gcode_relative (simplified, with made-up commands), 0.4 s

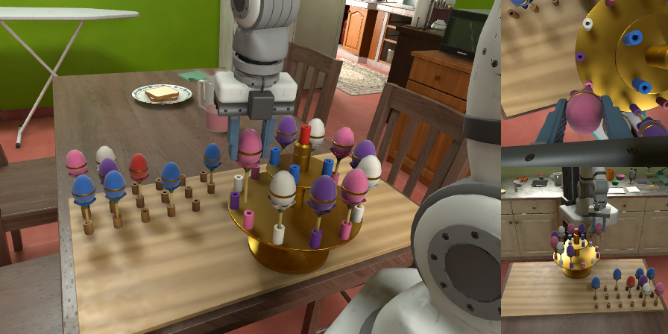R 412 -108 268, 9 -6 -99, -57 -82 0, 40. Base. Camera 77 297 535, 55 -68 -49, -75 -66 7

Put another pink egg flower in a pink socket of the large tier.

G91 G1 X-6.0 Y-2.1 Z-4.9 A0.4 B0.1 C0.1 S34.7
